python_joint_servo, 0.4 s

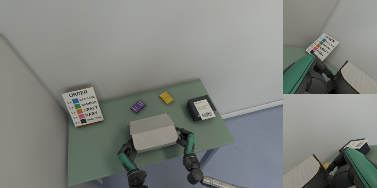R joints 56 23 -66 100 -35 -68 150, 655 0 109, 81 52 -25, 58 -78 24, 0, tips 17 37 124, 16 53 126, 6 45 63, -10 42 56, -22 42 51. L joints 16 18 -12 116 -35 -41 119, 634 220 109, 89 -38 -24, -44 -87 -23, 0, tips 16 -35 125, 18 -51 126, 6 -45 63, -10 -43 56, -22 -42 51. Torso joints 163. Base. Camera 308 149 933, 59 -2 -81, -14 -99 -8
right.servo_j([0.981, 0.408, -1.150, 1.748, -0.615, -1.187, 2.625])
right.gripper.move(0.000)
right.move_thumb(0.017, 0.037, 0.124)
right.move_index(0.016, 0.053, 0.126)
right.move_middle(0.006, 0.045, 0.063)
right.move_ring(-0.010, 0.042, 0.056)
right.move_little(-0.022, 0.042, 0.051)
left.servo_j([0.275, 0.317, -0.210, 2.024, -0.606, -0.719, 2.080])
left.gripper.move(0.000)
left.move_thumb(0.016, -0.035, 0.125)
left.move_index(0.018, -0.051, 0.126)
left.move_middle(0.006, -0.045, 0.063)
left.move_ring(-0.010, -0.043, 0.056)
left.move_little(-0.022, -0.042, 0.051)
torso.move(0.163)
base.move(0.000, 0.000, 0.000)

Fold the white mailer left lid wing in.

right.servo_j([1.067, 0.363, -1.087, 1.771, -0.364, -1.299, 2.454])
right.move_thumb(0.016, 0.055, 0.117)
right.move_index(0.021, 0.032, 0.117)
right.move_ring(-0.010, 0.043, 0.056)
left.servo_j([0.427, 0.346, -0.241, 2.069, -0.375, -1.009, 1.909])
left.move_thumb(0.016, -0.057, 0.116)
left.move_index(0.020, -0.032, 0.117)
